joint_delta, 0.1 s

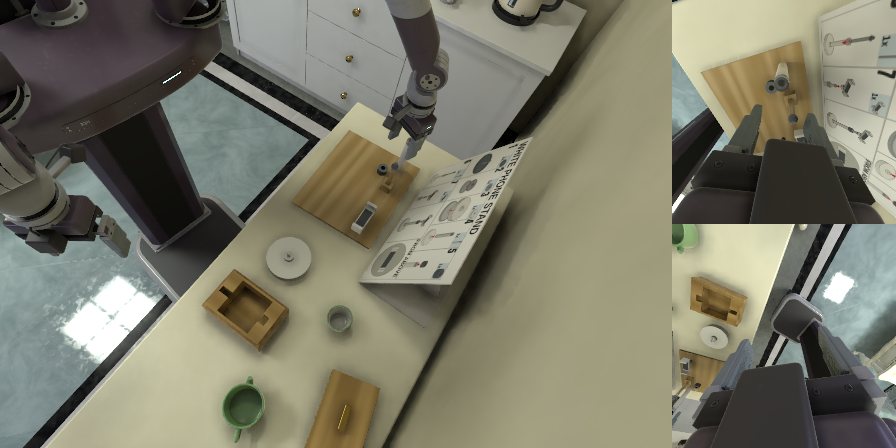R joints 6 9 28 131 1 12 38, 300 -212 1094, 1 0 -100, -71 -70 -1, 94. L joints 32 59 18 70 1 33 43, 465 441 960, 1 -1 -100, 97 -24 1, 61. Torso joints 887. Base. Camera 715 -154 1694, -25 38 -89, 72 69 9

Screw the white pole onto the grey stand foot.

R500500500500498500502500 L532538473448491540526500
